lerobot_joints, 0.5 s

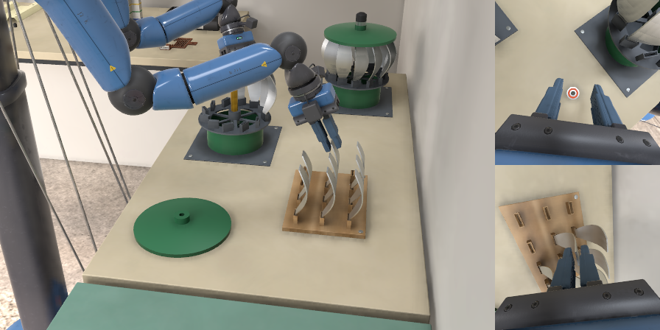R joints -11 18 88 -10 -82 112, 633 -150 136, 43 -10 -90, 88 -19 44, 13. L joints 32 5 98 31 -103 95, 461 325 102, 25 -44 -86, -87 -50 1, 46. Torso joints 803. Base. Camera 424 -1307 750, 2 87 -50, 100 -3 -1
{"right_j1.pos": -10.8, "right_j2.pos": 18.5, "right_j3.pos": 87.6, "right_j4.pos": -10.2, "right_j5.pos": -82.0, "right_j6.pos": 112.4, "right_grip.pos": 14, "left_j1.pos": 32.4, "left_j2.pos": 5.0, "left_j3.pos": 98.3, "left_j4.pos": 31.0, "left_j5.pos": -103.1, "left_j6.pos": 94.7, "left_grip.pos": 49, "t1.pos": 802.7, "forward.pos": 0.0, "left.pos": 0.0, "turn_left.pos": 0.0}

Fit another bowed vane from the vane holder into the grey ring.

{"right_j1.pos": -10.6, "right_j2.pos": 18.4, "right_j3.pos": 87.0, "right_j4.pos": -10.0, "right_j5.pos": -80.9, "right_j6.pos": 112.4, "right_grip.pos": 0, "left_j1.pos": 32.4, "left_j2.pos": 5.0, "left_j3.pos": 98.3, "left_j4.pos": 31.0, "left_j5.pos": -103.0, "left_j6.pos": 94.7, "left_grip.pos": 49, "t1.pos": 802.7, "forward.pos": 0.1, "left.pos": 0.0, "turn_left.pos": 0.0}
